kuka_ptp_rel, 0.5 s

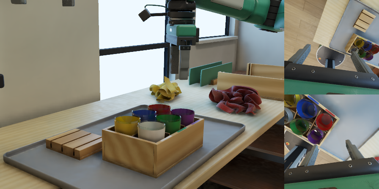R joints 92 60 -80 120 96 -99 28, 491 -285 188, 0 0 -100, 53 -85 0, 75. L joints 119 25 -98 84 116 -97 59, 602 91 355, 0 0 -100, 0 -100 0, 110. Torso joints 549. Base. Camera 255 534 331, 37 -90 -23, -92 -38 1

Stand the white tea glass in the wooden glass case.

R: PTP_REL {A1 0.07, A2 8.37, A3 0.11, A4 -2.50, A5 -0.47, A6 -0.51, A7 -10.90}
L: PTP_REL {A1 -0.15, A2 0.08, A3 -0.07, A4 0.11, A5 -0.11, A6 0.16, A7 -0.01}
SET_torso({t1 1.8})
